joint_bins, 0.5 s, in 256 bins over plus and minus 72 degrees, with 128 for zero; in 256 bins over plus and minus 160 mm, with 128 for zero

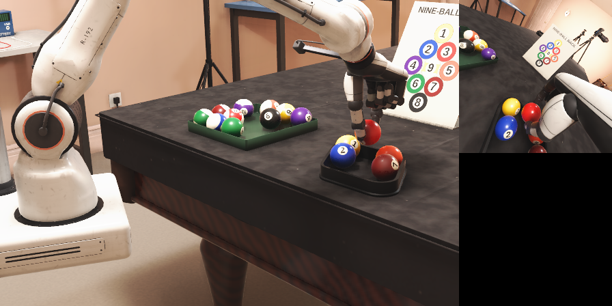R joints 7 26 92 37 49 -92, 733 47 92, 7 8 -99, 76 64 10, 30, tips 21 32 177, 21 102 177, 9 64 89, -15 61 79, -31 60 72. Torso joints 405. Camera 96 -1301 534, 22 92 -32, 97 -25 -5

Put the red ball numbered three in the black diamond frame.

129 130 129 132 126 124 27 128 128 128 128 128 128 128 128 128 128 128 128 128 128 128 128
